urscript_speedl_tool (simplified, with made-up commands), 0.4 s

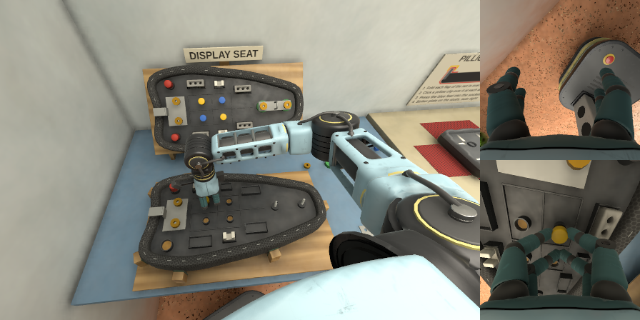R -96 561 309, 0 100 0, -26 1 97, 16, tips 18 -16 130, 19 16 130, -19 4 127, -19 -5 127. L -284 967 -219, 0 100 0, 54 0 84, 112, tips 19 66 131, 19 -66 131, -19 -66 131, -19 66 131. Base. Head -29 50. Camera 1452, 0 77 64, 100 0 0

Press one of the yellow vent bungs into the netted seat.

right: speedl(in_tool([0.001, -0.002, 0.026, 0.00, 0.00, 0.00]), a=5)
right: rq_move(254)
right: set_thumb([0.000, 0.028, -0.027])
right: set_index([0.001, -0.027, -0.052])
right: set_middle([0.000, -0.029, -0.045])
right: set_ring([0.000, 0.030, -0.046])
left: speedl(in_tool([-0.001, -0.001, 0.000, 0.00, 0.00, 0.00]), a=5)
left: rq_move(0)
left: set_thumb([0.000, 0.000, 0.000])
left: set_index([0.000, 0.000, 0.000])
left: set_middle([0.000, 0.000, 0.000])
left: set_ring([0.000, 0.000, 0.000])
set_base([0.000, 0.000, 0.000])
set_head([0.00, 0.00])
